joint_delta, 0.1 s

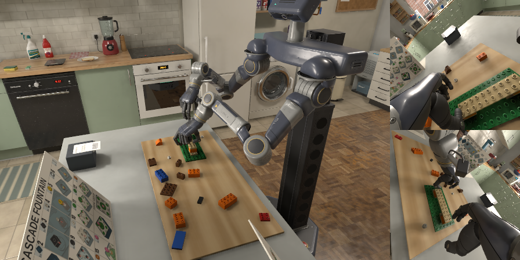R joints 67 50 -63 117 64 -91 -8, 427 -212 122, -1 0 -100, 78 63 -1, 55, tips 15 12 124, 24 82 125, 7 82 125, -10 40 66, -21 39 59. L joints 7 56 -70 92 21 -92 66, 503 -37 62, -1 -3 -100, -100 1 1, 31, tips 15 -15 108, 16 -78 109, 6 -42 71, -10 -41 62, -22 -40 56. Torso joints 565. Base. Camera 768 972 699, -25 -84 -47, -95 30 -3

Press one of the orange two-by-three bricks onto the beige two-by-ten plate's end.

R400509480468475538517500t500500500i500500500m500500500r500500499l500500500 L595496501527526522425501t500500500i500500500m500499503r500500502l501500502 T501 B500500500
